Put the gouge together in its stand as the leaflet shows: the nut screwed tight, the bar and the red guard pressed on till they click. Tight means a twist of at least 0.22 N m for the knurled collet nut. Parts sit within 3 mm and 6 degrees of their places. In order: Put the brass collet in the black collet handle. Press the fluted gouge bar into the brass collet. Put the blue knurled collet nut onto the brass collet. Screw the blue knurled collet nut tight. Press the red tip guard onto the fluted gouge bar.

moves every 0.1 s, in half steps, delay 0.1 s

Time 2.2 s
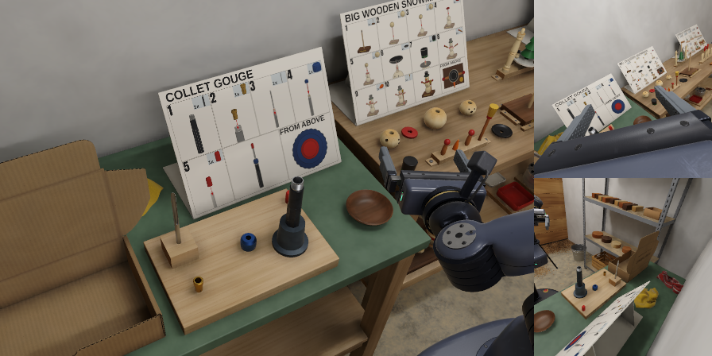C546 R565645400500520598600501500110e630580334

hold
R488508499496500511500
R470520497492500524500
R446534495486502540500
R429546492481506553500
R422552491478508560500
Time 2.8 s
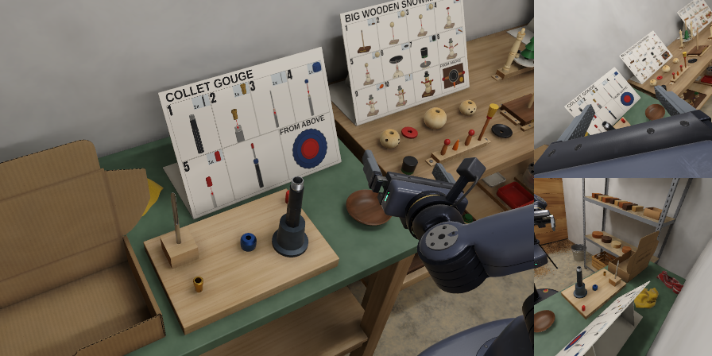C546 R556650399496527596597524497110e623579335

R421554489475510563460
R424556490472512562460
R421558489472514562460
R423558488472516560460
R425558487471518559460
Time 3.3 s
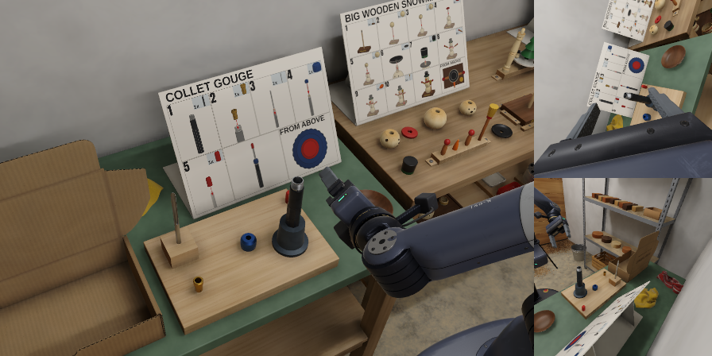C546 R534666396487544589567570475085e603579337

R428558488470522557463
R427558487467524556500
R429556487468524553500
R429558487466526554500
R431560487465528552500
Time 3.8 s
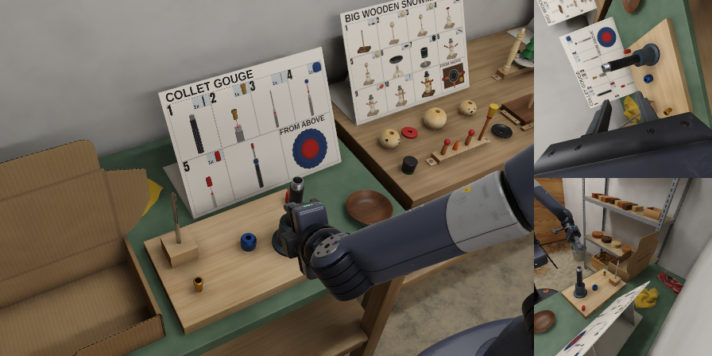C546 R514682393478559578517581443044e584583340

R433560486464530551500
R434560488465532548500
R434560488463534547500
R437560488464534544500
R439560489462536545500
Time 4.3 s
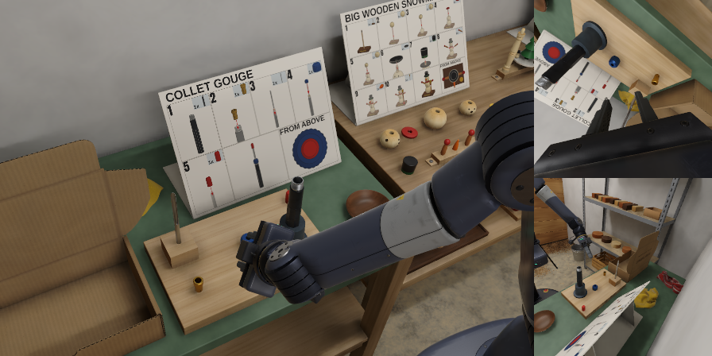C546 R495699389470571563464553423044e567590343

R442558490465536542500
R447556492465536537500
R455550495468532531500
R469538500476524523500
R479526499482516518500
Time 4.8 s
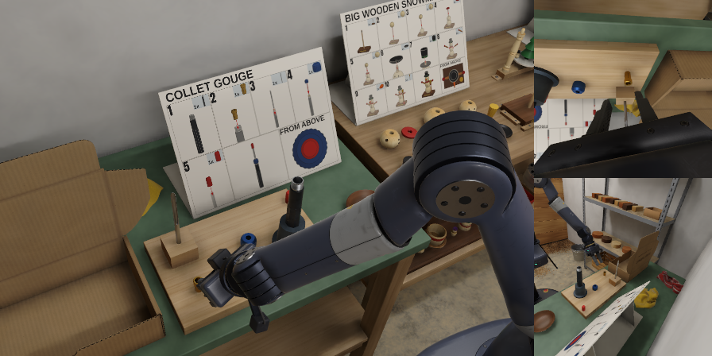C546 R480714387464578551428511431044e554600347

R489516501488510512500
R495510503492506506500
R498504501
hold
R502498499501500502500
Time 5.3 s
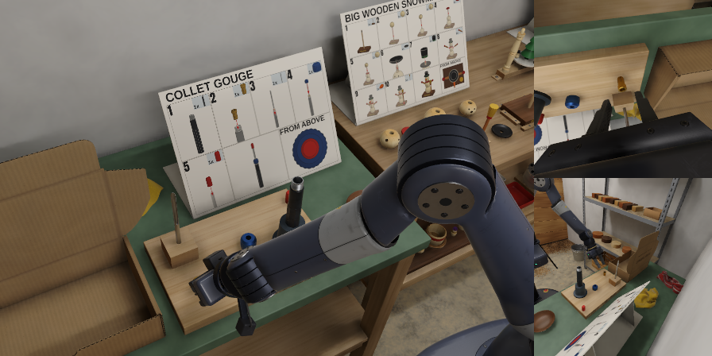C546 R478718388461580547423500436044e550603349

hold
hold
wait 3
R504496500
hold
hold
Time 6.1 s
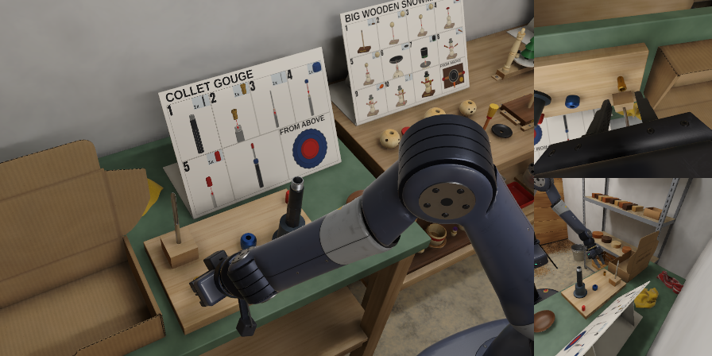C546 R478718388461579547423500436044e551603349

hold
R495512509500500500496
R488524517500500500488
R485532523
R485534523
R485530520
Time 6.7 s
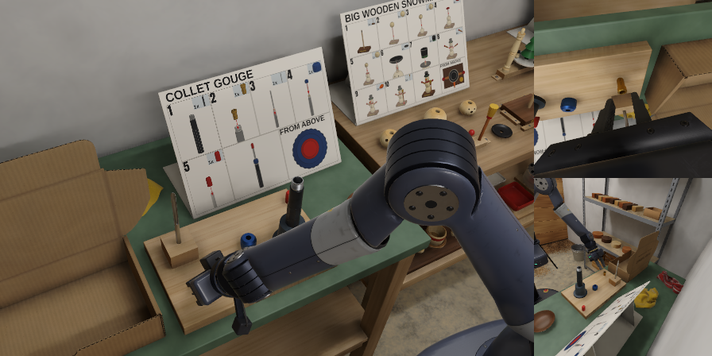C546 R476722391461579547423500436032e547607351

R488524517
R494514510
hold
hold
R502498499
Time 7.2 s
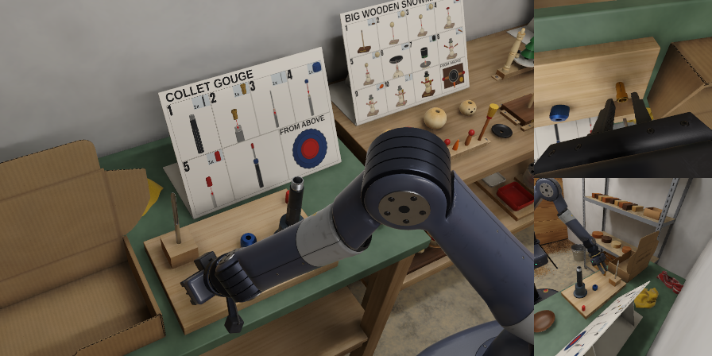C546 R473728394461579547423500436032e543612354

R500498500500500500468
hold
R503498501
hold
hold
hold
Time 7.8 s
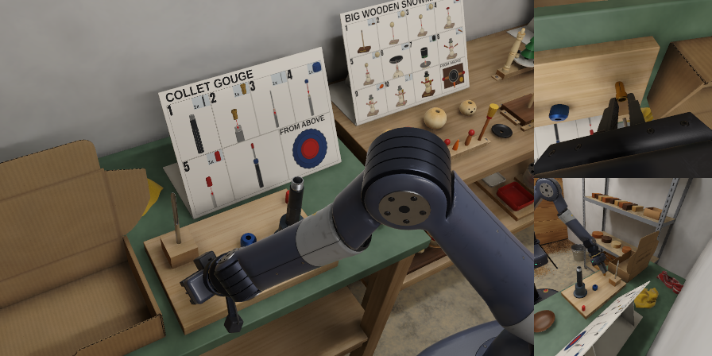C546 R473728395461579547423500436019e543612354

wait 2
R502478499
R504454500
R513428505
R524414513
R537412522
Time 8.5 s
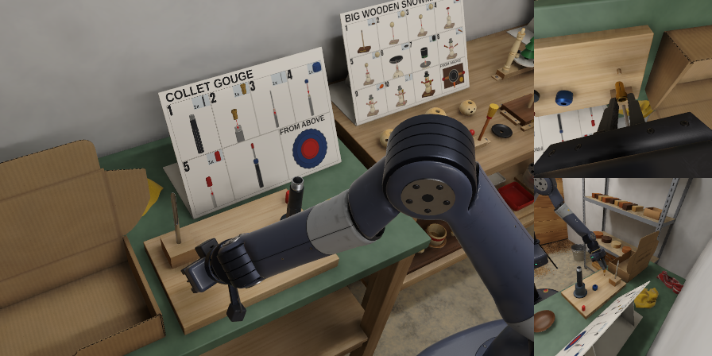C546 R474717395461579547423500436019e548607353

R548416530
R554418534
R557420535499500498500
R558422537
R560422537
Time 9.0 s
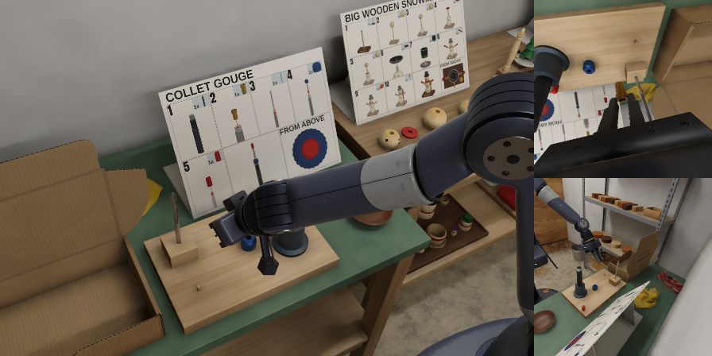C546 R487694404461579547423500436019e567592353

R563426538
R564428540
R567434543
R570444544498500501500
R574462547
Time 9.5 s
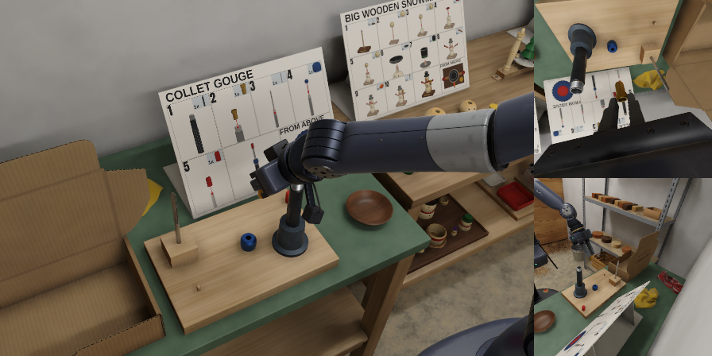C546 R504675415461579547423500436019e587583351

R568482545
R552500535
R538510524
R522512514
R512512507
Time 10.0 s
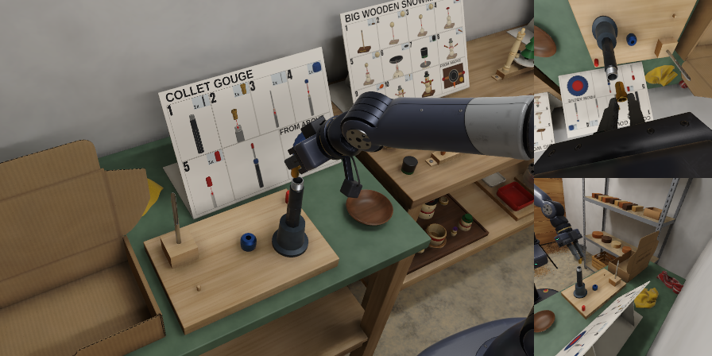C546 R519673424461579547423500437019e596581350

R505508502
R502504499
hold
hold
hold
R504510503
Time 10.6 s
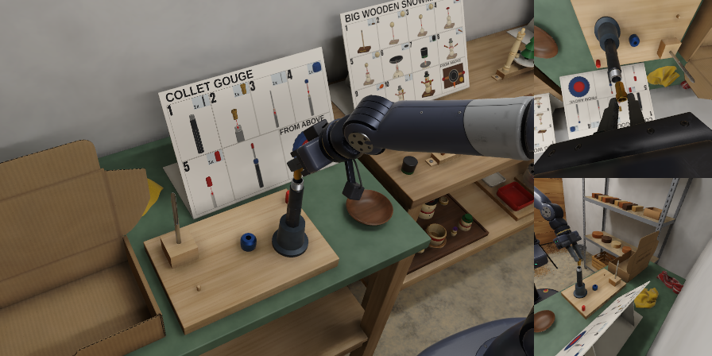C546 R520675425461579547423500437019e595581351

R505520506501500502500
R505528506
R504528503
R503526501
R502524499
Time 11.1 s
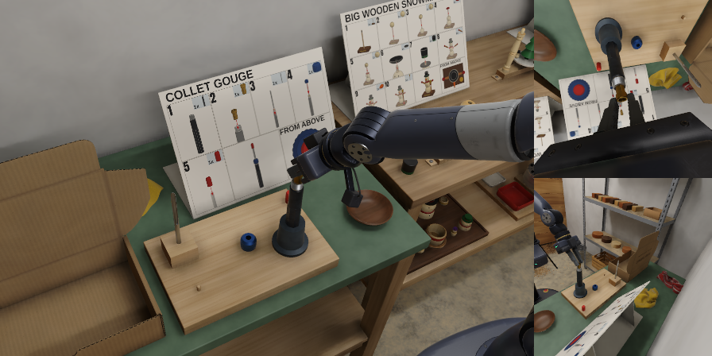C546 R520681426461579547423499437019e593582353

R502516499
R502508499
hold
hold
R502498499
hold
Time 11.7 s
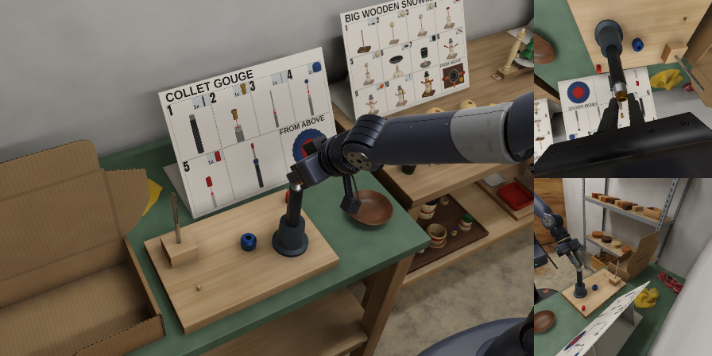C546 R520684426460579547423499437019e591583355

hold
hold
R503500501501500502521
hold
R502500499500500500500
hold
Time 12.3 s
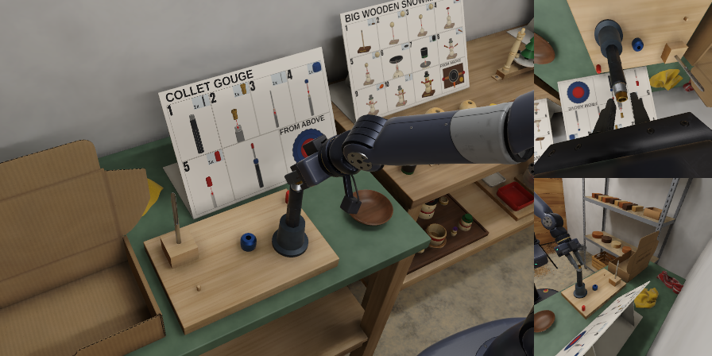C546 R520684426460578547423499437033e591583355

R502498499
R514498487
R527496469500498500500
R529498441500496500500
R521506419500494500494
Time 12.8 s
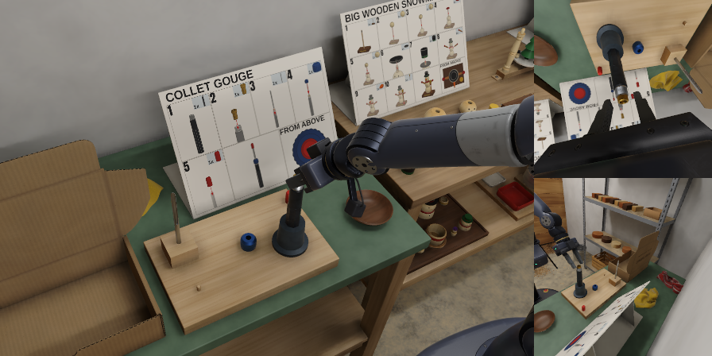C546 R522684423460579547423499436040e594582353

R491516413500494500500
R459524420500494500500
R435526434502494499500
R422524449501494502500
R408522467501494502500
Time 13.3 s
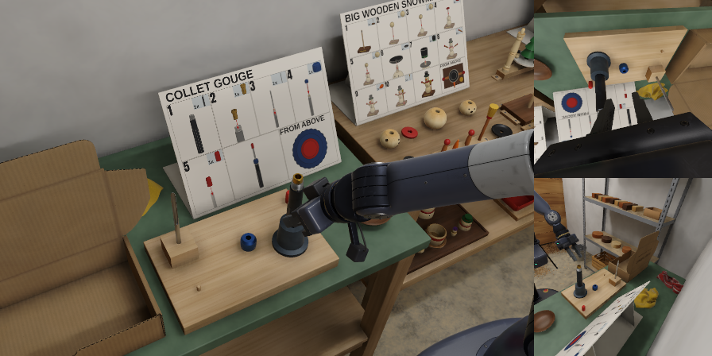C546 R518688403458579545427500432034e593581347

R403522483500494500500
R402520501500494500500
R403518516499494503500
R404518531499494503500
R414516542
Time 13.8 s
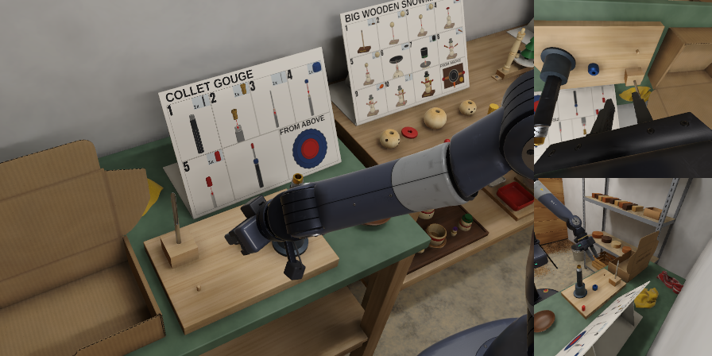C546 R490695398455578543431500428034e572589351

R421518547501496502500
R433520546501496502500
R449522538
R463522529
R478518519
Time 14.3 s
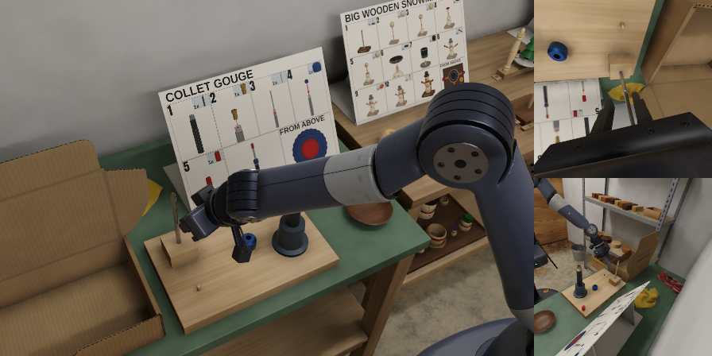C546 R469701410454578542433500426034e557600359

R490512512500498500500
R498506505
R501500502
hold
hold
hold
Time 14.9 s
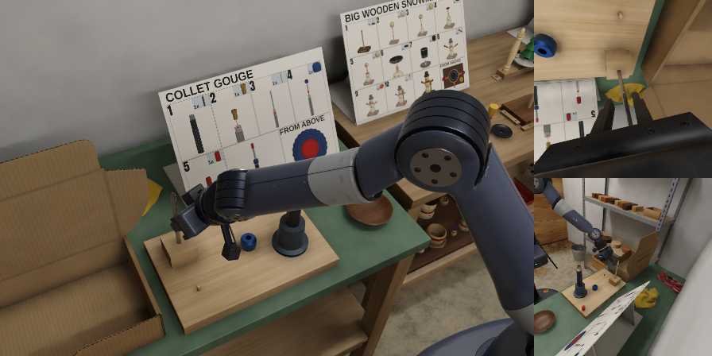C546 R466704413453578542433500425034e553604362

R493514508501500502488
R481528516
R478534519
R482530518
R490522512
R496510506500500500500
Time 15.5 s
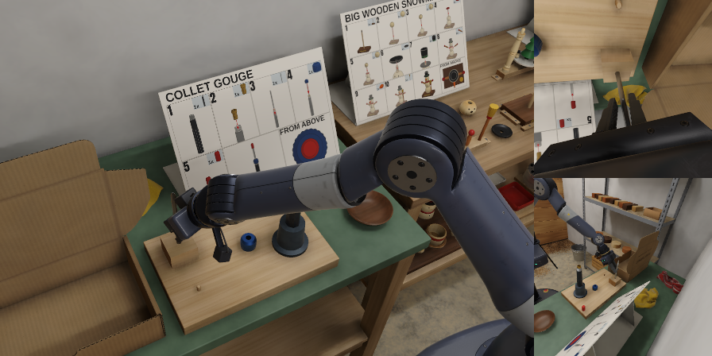C546 R461711417453578542433500425022e548611365

hold
hold
hold
R502498499500500500478
hold
hold
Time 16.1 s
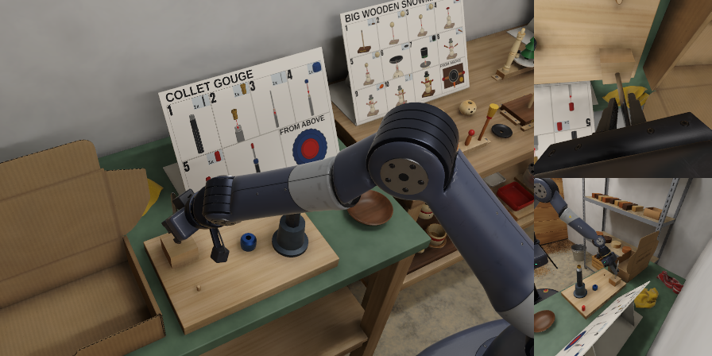C546 R461712417453578542433500425022e547612365

R502498499
hold
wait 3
R502474499
R502450499
R504426498
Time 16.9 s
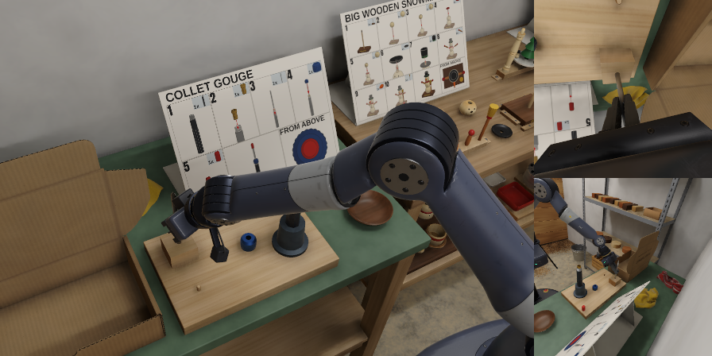C546 R460711417453578542433500426009e548611365

R511418499
R530410501
R550408507
R564412509
R574418511
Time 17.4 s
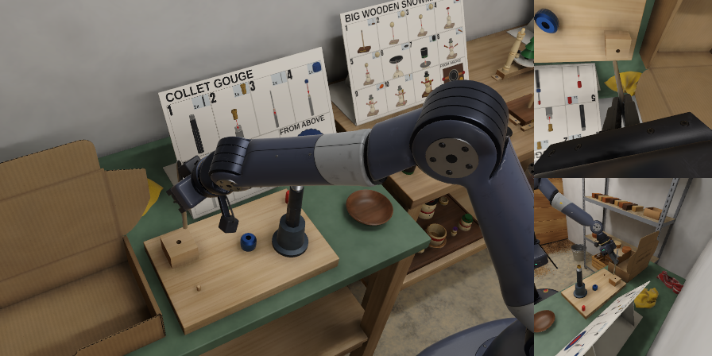C546 R466689418453578542433500426009e559599361

R579424511
R581424512
R581428512
R586428512498500501500
R591434514
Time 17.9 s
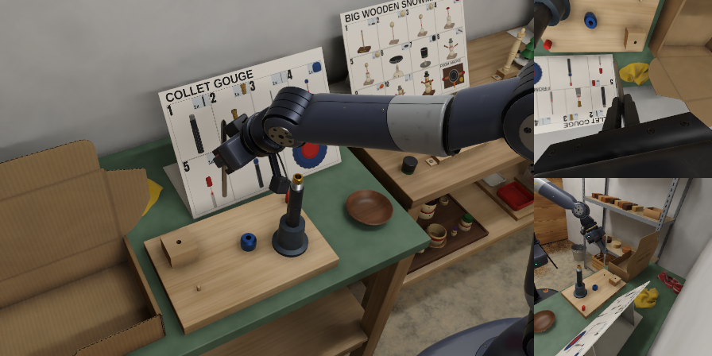C546 R487668421453577542433500426009e580586356

R594442515
R596458514
R591476514
R575496513
R556508511
